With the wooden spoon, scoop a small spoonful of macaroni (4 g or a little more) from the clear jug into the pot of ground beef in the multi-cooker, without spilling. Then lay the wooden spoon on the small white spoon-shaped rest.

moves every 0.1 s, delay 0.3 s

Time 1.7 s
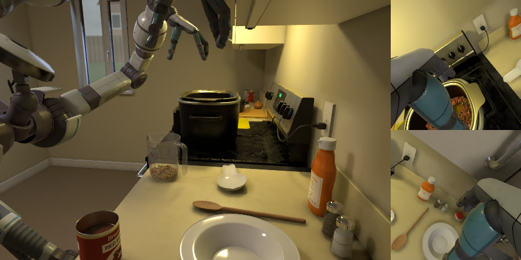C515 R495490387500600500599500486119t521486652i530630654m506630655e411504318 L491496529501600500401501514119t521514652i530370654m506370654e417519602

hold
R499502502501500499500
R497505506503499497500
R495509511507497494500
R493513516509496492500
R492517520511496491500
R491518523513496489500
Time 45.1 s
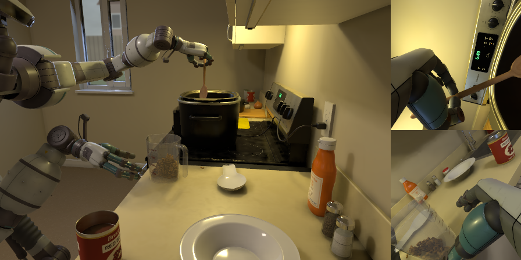C515 R449583449587539531533500406119t521486651i530629654m506630654e333637394 L512505583543559569410525535000t525456633i528432635m509445579e379513622

hold
hold
hold
hold
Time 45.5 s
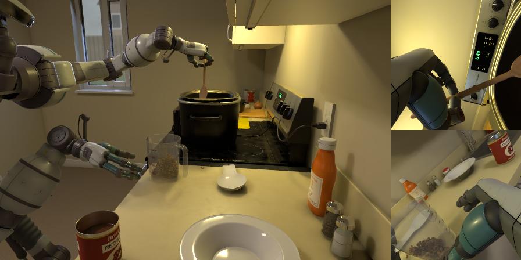C515 R449583449587539531533500406119t521486651i530629654m506630654e333637394 L512505583543559569410525535000t525456633i528432635m509445579e379513622

hold
hold
hold
hold
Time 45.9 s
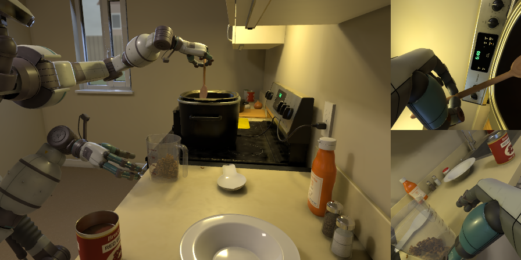C515 R449583449587539531533500406119t521486651i530629654m506630654e333637394 L512505583543559569410525535000t525456633i528432635m509445579e379513622

hold
hold
hold
hold
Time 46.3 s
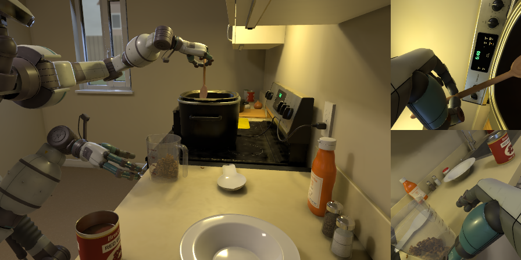C515 R449583449587539531533500406119t521486651i530629654m506630654e333637394 L512505583543559569410525535000t525456633i528432635m509445579e379513622

hold
L502498501497499501500
L503495503494498502500
L504491505490496503500
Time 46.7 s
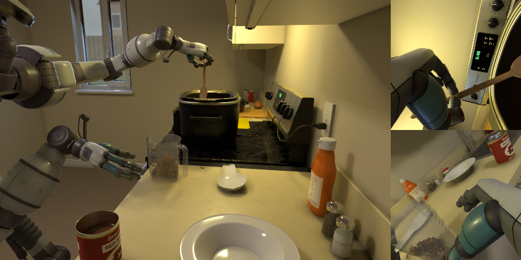C515 R449583449587539531533500406119t521486651i530629654m506630654e333637394 L512505583543559569410525535000t525456633i528432635m509445579e379513622

L505489505487495505500
L506489504485494505500
L506490502484493506500e516491493
L506493493484493507500e520489492
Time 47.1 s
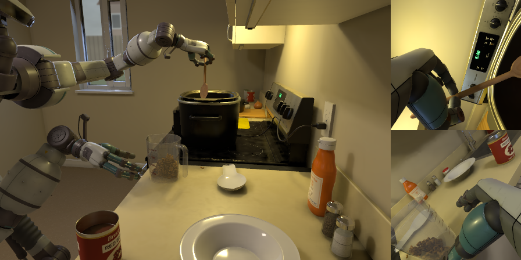C515 R449583449587539531533500406119t521486651i530629654m506630654e333637394 L513504585539566564408526529000t525456633i528432635m509445579e382512621

L507497482485493508500e525490490
L509504467487494509500e532491486
R500500499 L511510455489495509500e535489483
L512513449491496509500
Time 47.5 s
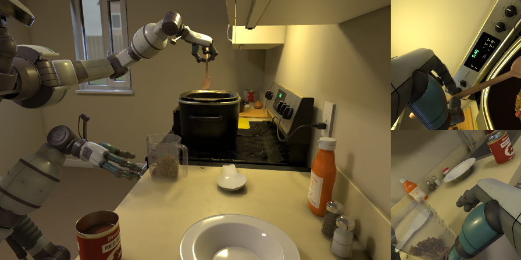C515 R449583449587539531533500406119t521486651i530629654m506630654e333636394 L516500583525584548403521513000t525456633i528432635m509445579e392507617

L511513449492497509500
L510515449492497509500
L509515450492497508500e532493478
L509516450493498508500e530494478
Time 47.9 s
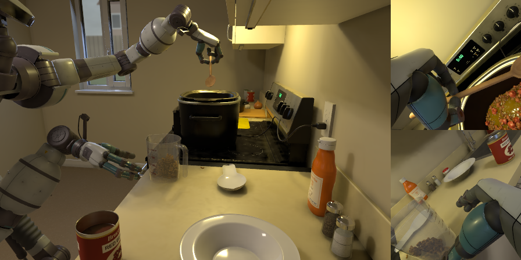C515 R449583449587539531533500406119t521486651i530629654m506630654e333636394 L520505563510593535400509503000t525456634i528432635m509445579e408503609

L509517450493498507500e531496476
L509519450493498507500e528499477
L508521452494499506500e526501478
L507524453494499505500e524503478
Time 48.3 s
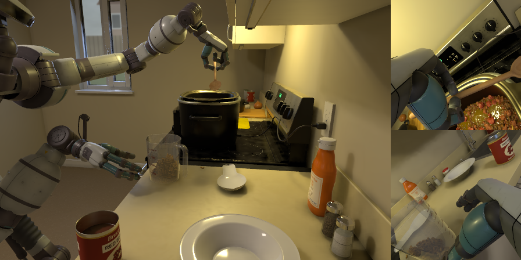C515 R449584449587539530533500406119t521486651i530629654m506630654e333637394 L523513541496597524400496499000t525456634i528432635m509445579e422501599

L507525454494499504500
L508529455495500504500
L508531456496501503500
L508531457496501502500
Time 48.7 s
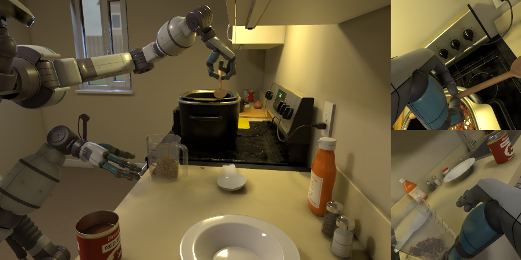C515 R449583449587539530533500406119t521486651i530629654m506630654e332636393 L526522519487598515401487498000t525456634i528432635m509445579e433502589

L507533459496501502500e517510481
L506535462497501502500e515510482
L506536466497500501500e513514484
L505538472497500501500e510516487
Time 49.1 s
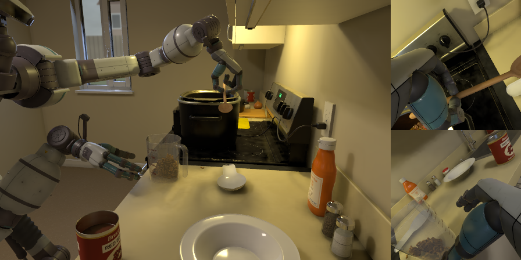C515 R449583449587539531533500406119t521486651i530629654m506630654e333637394 L530536500482598509402482500000t525456634i528432635m509445579e442507580

L502545479e508519490
L500542486e504518495
L499540492e501517499
L499529495
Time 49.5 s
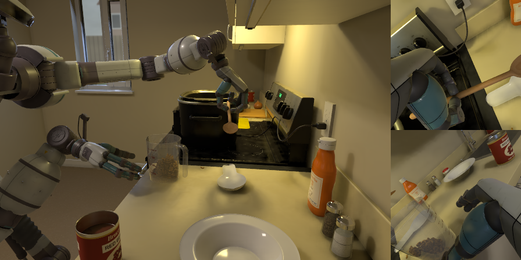C515 R449583449587539531533500406119t521486651i530629654m506630654e333636394 L532552486480598506402479501000t525456634i528432635m509445579e448513573

L499520497
L499509499
L500503500
hold
